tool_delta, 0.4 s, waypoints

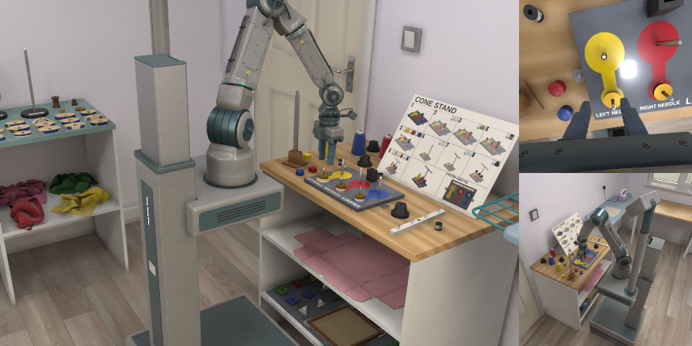R 231 681 1728, -1 100 0, 46 0 -89, 41. Base. Camera 1524, 0 39 92, 100 -1 0

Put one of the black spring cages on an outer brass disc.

R574441490501493553493 B500500500
